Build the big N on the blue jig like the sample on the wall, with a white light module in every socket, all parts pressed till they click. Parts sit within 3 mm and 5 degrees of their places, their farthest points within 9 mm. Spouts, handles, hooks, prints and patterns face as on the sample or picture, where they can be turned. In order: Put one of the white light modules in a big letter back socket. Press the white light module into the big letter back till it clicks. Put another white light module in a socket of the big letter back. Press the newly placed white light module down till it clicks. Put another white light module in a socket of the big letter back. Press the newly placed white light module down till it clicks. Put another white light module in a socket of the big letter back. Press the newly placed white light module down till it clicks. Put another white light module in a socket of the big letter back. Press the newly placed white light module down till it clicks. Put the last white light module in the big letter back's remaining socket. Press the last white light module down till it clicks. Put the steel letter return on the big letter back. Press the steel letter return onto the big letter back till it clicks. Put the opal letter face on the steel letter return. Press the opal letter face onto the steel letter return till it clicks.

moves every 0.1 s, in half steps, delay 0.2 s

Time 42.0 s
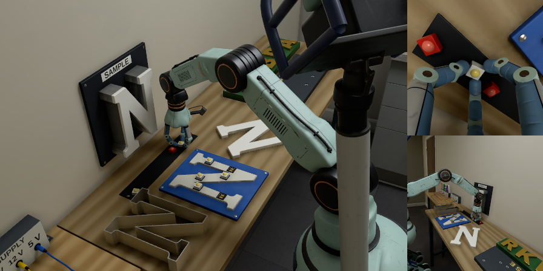C537 R466734551500600500472500404022t500483647i518511647m484510647e515633491

Rt500512493i484491491m516491490
Rt500513493i483490490m517490490
hold
Rt500511494i484491491
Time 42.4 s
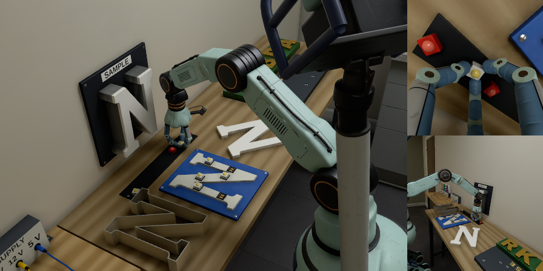C537 R466734551500600500472500404018t500485647i517510646m485509647e515633491

R501496498
R506480495
R512462489499502502500
R528446475499504502500
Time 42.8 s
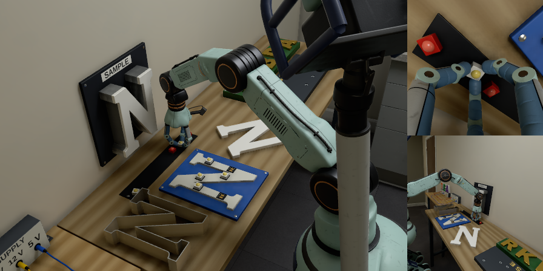C537 R466734551500600500472500404017t500485646i516509646m486508646e515633491

R546442459500508500500
R563458444499510498500
R575482433499512498500
R580496428498514499500
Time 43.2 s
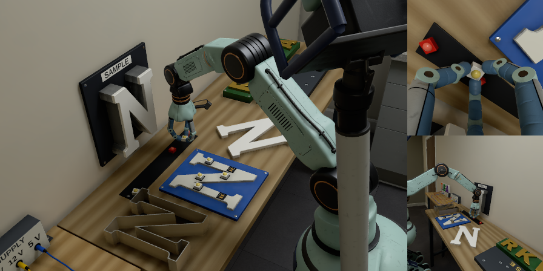C537 R472724546499600500469500405017t500485646i516509646m486508646e520621486

R580498428498514499500
R579500426498512499500
R578500428499512498500
R577502431499512498500
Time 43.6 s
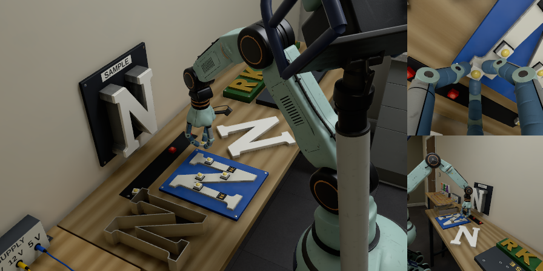C537 R489722531499600500460500408017t500485646i516509646m486508646e529607475

R572504434498512499500
R555512450498510499500
R535520469499506498500
R514516488
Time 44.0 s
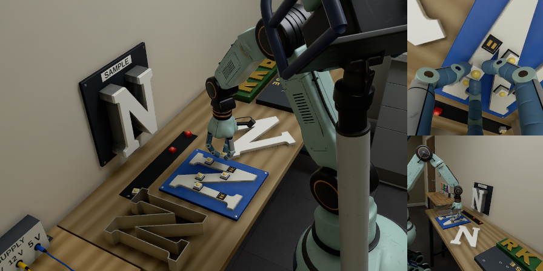C537 R505722515499600500452499412017t500485646i516509646m486508646e538598465

Ri484492492m517492491
hold
hold
R498510499
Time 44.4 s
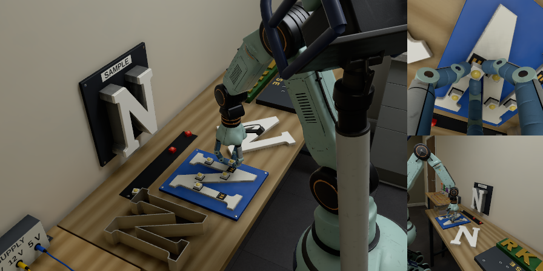C537 R510725511500600499450499414017t500485646i516509646m486508646e539597464

R499520498499502502500
R499522498
R500518500
R500514500
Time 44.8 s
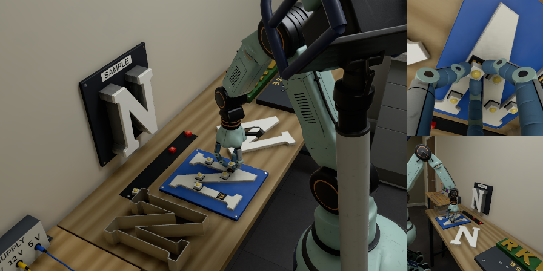C537 R509728511499600499449499414017t500486646i516510646m486509646e538598465

R500508500
hold
hold
Rt500508496i487494494m513494493
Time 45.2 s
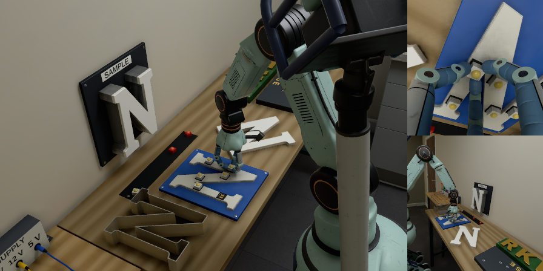C537 R509730511499600499449498414017t500486646i516510646m486509646e537599467

Rt500503499i495498498m505498498
Rt500499500i501500500m499500500
Rt500497500i503501500m497502500
Rt500495500i504502500m496502500
Rt500487500i510506500m490506500
Ri507505500m492505500
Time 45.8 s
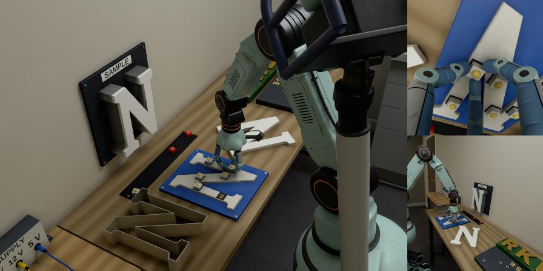C537 R509730511499600499449498414022t500484646i518510647m484510647e537599467

Rt500492500i504502500m494503500
hold
hold
hold
